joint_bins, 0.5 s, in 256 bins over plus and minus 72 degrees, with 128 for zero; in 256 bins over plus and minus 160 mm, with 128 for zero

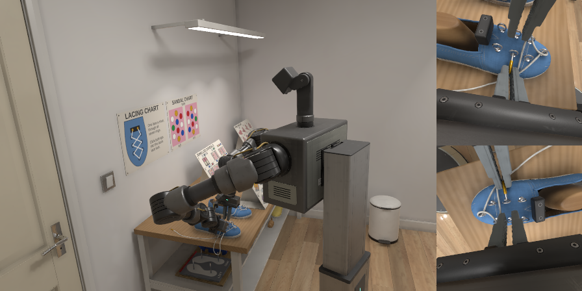R joints 82 1 -107 89 -66 -15 69, 482 17 91, 11 11 -99, 94 31 14, 10. L joints 64 38 -112 107 -8 -19 -124, 470 75 55, 30 -66 -69, -95 -28 -14, 5. Torso joints 846. Base. Camera -528 1070 852, 68 -69 -25, -73 -68 -7

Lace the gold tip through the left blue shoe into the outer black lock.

126 126 127 123 129 128 126 23 131 124 126 129 126 122 134 0 128 128 128 128
